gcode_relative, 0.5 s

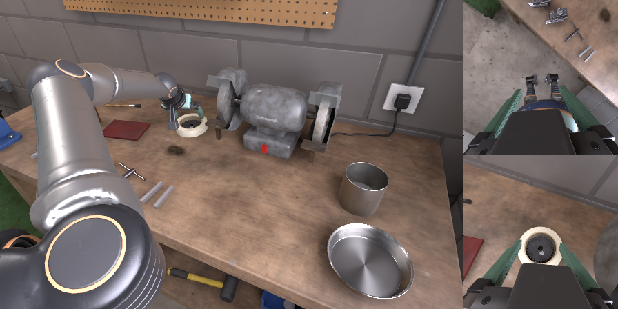R 671 -409 59, 58 -28 -77, -44 -90 -1, 80. L 348 -5 302, 0 0 -100, 0 -100 0, 80. Camera -114 -314 527, 73 -22 -64, -33 -94 -5

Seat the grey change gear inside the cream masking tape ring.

T1 G91 G1 X-19.4 Y18.8 Z56.5
